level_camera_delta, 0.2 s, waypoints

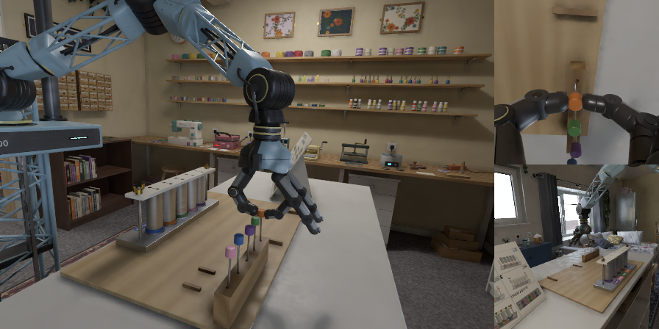R 46 237 565, 1 100 0, 94 -1 -35, 13, tips 0 -21 157, 30 120 161, 0 15 159, -30 120 161. Base. Camera 369, 1 21 98, 100 -5 0

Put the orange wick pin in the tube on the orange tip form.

R500499500500500500487t500507497i500492506m500490496r500492506 B500500500
